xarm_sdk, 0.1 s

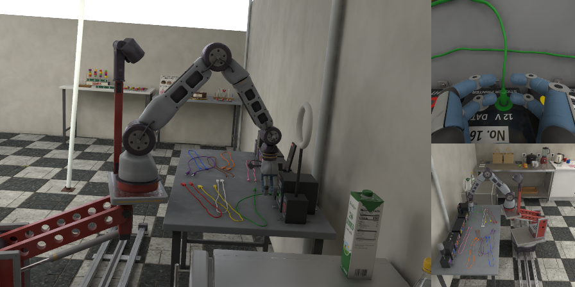R 817 -84 849, 6 -2 -100, 26 97 0, 21, tips 18 -18 131, 18 19 131, -18 19 131, -18 -19 131. Base. Camera 102 -1637 1420, 28 93 -21, 96 -28 7
arm.set_servo_cartesian([817.5, -83.7, 848.7, -179.8, 3.9, 165.2])
arm.set_gripper_position(144)
arm.move_thumb(18.2, -18.3, 130.9)
arm.move_index(18.4, 19.0, 130.8)
arm.move_middle(-18.4, 18.7, 130.8)
arm.move_ring(-18.4, -18.7, 130.6)
base.move(0.0, 0.0, 0.0)

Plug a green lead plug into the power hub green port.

arm.set_servo_cartesian([810.6, -81.5, 863.7, -180.2, 3.7, 170.7])
arm.set_gripper_position(132)
arm.move_thumb(18.2, -17.7, 131.2)
arm.move_index(18.4, 18.0, 130.8)
arm.move_middle(-18.4, 18.3, 130.4)
arm.move_ring(-18.4, -18.3, 130.3)
base.move(0.0, 0.1, 0.0)
